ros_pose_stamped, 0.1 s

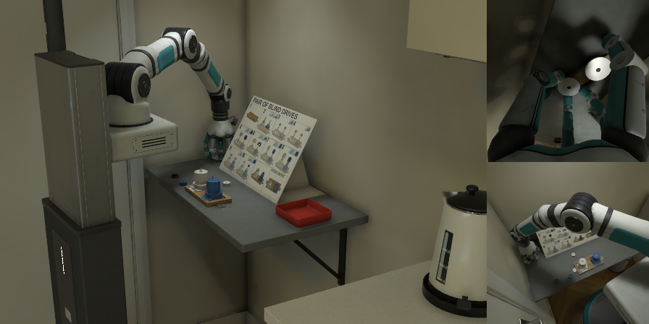R 620 400 19, 0 0 -100, -52 -86 0, 37, tips 0 -23 150, 82 -27 147, 16 23 149, -16 23 149, -38 -13 147. Base. Camera -678 -1673 792, 53 79 -31, 83 -56 -1
pose: {position: {x: 0.6195, y: 0.4001, z: 0.0192}, orientation: {x: 0.963, y: -0.268, z: -0.001, w: 0.000}}
gripper: {position: 0.0370}
thumb: {thumb_x: 0.0000, thumb_y: -0.0233, thumb_z: 0.1501}
index: {index_x: 0.0821, index_y: -0.0265, index_z: 0.1466}
middle: {middle_x: 0.0163, middle_y: 0.0231, middle_z: 0.1489}
ring: {ring_x: -0.0163, ring_y: 0.0227, ring_z: 0.1488}
little: {little_x: -0.0382, little_y: -0.0127, little_z: 0.1470}
base: {forward: 0.0000, left: 0.0000, turn_left: 0.000}

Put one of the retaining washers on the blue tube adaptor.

pose: {position: {x: 0.6201, y: 0.4003, z: 0.0288}, orientation: {x: 0.963, y: -0.269, z: -0.001, w: 0.000}}
gripper: {position: 0.0224}
thumb: {thumb_x: 0.0000, thumb_y: -0.0196, thumb_z: 0.1489}
index: {index_x: 0.0823, index_y: -0.0266, index_z: 0.1466}
middle: {middle_x: 0.0147, middle_y: 0.0208, middle_z: 0.1475}
ring: {ring_x: -0.0145, ring_y: 0.0205, ring_z: 0.1475}
little: {little_x: -0.0383, little_y: -0.0128, little_z: 0.1470}
base: {forward: 0.0000, left: -0.0002, turn_left: 0.000}
